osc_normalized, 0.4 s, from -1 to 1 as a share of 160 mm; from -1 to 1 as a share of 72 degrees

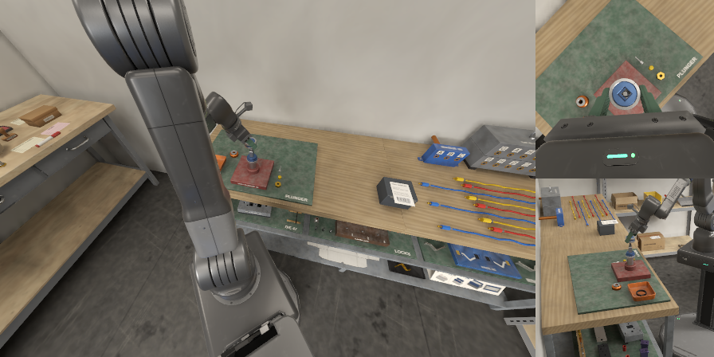R 471 -248 214, 6 -49 -87, -99 -12 0, 51. Base. Camera -101 -36 708, 56 -29 -77, -46 -89 0

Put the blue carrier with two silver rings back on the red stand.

[0.000, 0.001, -0.190, 0.000, 0.000, 0.000, 0.16, 0.000, 0.000, 0.000]
